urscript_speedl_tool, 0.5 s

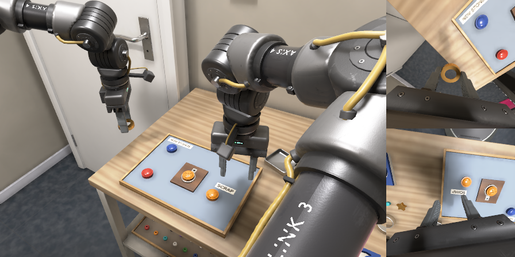R 79 464 433, 0 100 0, -98 0 21, 50. L -211 464 633, 0 100 0, 5 0 -100, 44. Camera 546, -3 61 79, 100 4 0

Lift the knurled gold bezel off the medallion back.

speedl(in_tool([-0.010, 0.061, 0.009, 0.00, 0.00, -0.22]), a=5) # right
rq_move(145) # right
speedl(in_tool([0.000, 0.000, 0.000, 0.00, 0.00, 0.00]), a=5) # left
rq_move(176) # left
